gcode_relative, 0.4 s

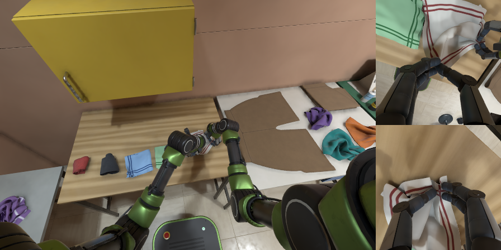R 567 -229 794, 0 0 -100, -80 -60 0, 8, tips 0 -12 141, 12 14 144, -12 13 144. L 459 -99 916, 17 -1 -99, 32 -95 6, 0, tips 0 3 143, 12 -4 144, -12 -7 146. Base. Head -9 54. Camera 106 -12 1654, 57 -9 -82, -15 -99 0

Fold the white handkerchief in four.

T1 G91 G1 X-0.1 Y1.1 Z-3.1 A0.0 B0.0 C0.0 S7.9
T1 M100 (thumb) 0.0 -3.8 3.6
T1 M100 (index) 0.0 0.7 2.3
T1 M100 (middle) 0.0 2.6 2.0
